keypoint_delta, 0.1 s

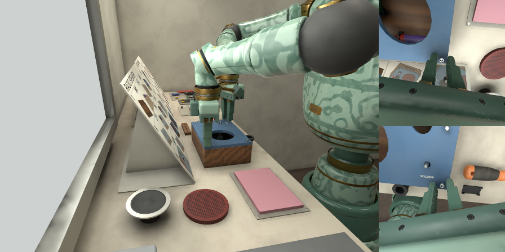R 130 262 744, 1 100 0, -50 1 86, 18. L 42 262 549, -1 100 0, 2 0 -100, 18. Base. Camera 1145, -1 37 93, 100 3 0

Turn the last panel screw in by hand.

R500500500512501513486501488 L501500501517499504482499494 B500500500
